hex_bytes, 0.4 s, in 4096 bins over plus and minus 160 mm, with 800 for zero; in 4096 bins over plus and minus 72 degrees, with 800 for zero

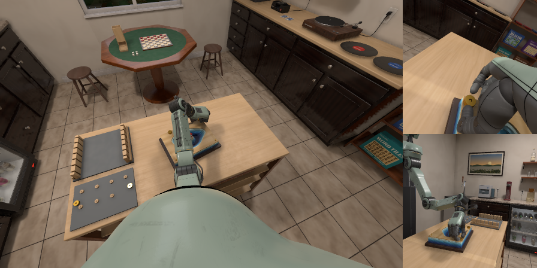R -10 730 654, -3 97 22, 94 -5 33, 16, tips 23 31 128, 23 81 130, 8 52 87, -13 48 78. Base. Camera 796, 0 80 59, 100 0 0

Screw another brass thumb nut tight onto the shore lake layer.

7F88077F789679B4BCDB87F08047FD800800800800800800800800800800800800
